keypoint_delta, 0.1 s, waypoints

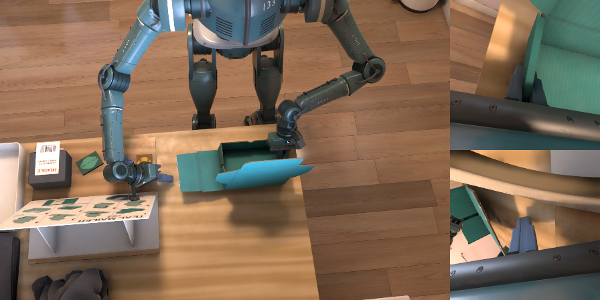R -158 1542 487, 73 67 11, -66 74 -9, 0. L 227 1538 541, -5 81 -58, -98 -16 -15, 9. Base. Camera 2323, 2 93 36, 100 -2 0

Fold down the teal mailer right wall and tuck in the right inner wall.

R515500502495507496494506496 L506501501500499499482498496 B500501500
